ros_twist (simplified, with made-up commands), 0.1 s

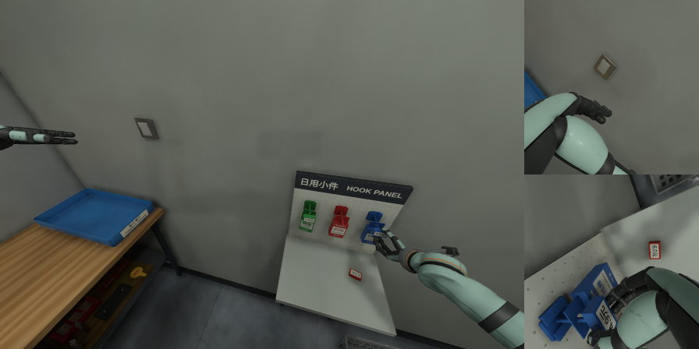R 553 -273 238, 94 34 1, 1 0 -100, 33, tips 12 17 105, 18 62 105, 3 62 105. L 279 466 624, 67 -70 -26, -63 -72 30, 81, tips 13 10 103, 18 -89 104, 3 -89 105. Base. Camera 82 24 750, 80 21 -57, 26 -97 0

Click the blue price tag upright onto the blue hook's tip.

right_twist: {linear: {x: -0.018, y: 0.002, z: -0.002}, angular: {x: 0.00, y: 0.00, z: -0.35}}
right_gripper: {position: 0.033}
right_thumb: {thumb_x: 0.000, thumb_y: 0.000, thumb_z: 0.000}
right_index: {index_x: 0.000, index_y: 0.000, index_z: 0.000}
right_middle: {middle_x: 0.000, middle_y: 0.000, middle_z: 0.000}
left_twist: {linear: {x: 0.000, y: 0.000, z: 0.000}, angular: {x: 0.00, y: 0.00, z: 0.00}}
left_gripper: {position: 0.081}
left_thumb: {thumb_x: 0.000, thumb_y: 0.000, thumb_z: 0.000}
left_index: {index_x: 0.000, index_y: 0.000, index_z: 0.000}
left_middle: {middle_x: 0.000, middle_y: 0.000, middle_z: 0.000}
cmd_vel: {linear: {x: 0.000, y: 0.000}, angular: {z: 0.00}}
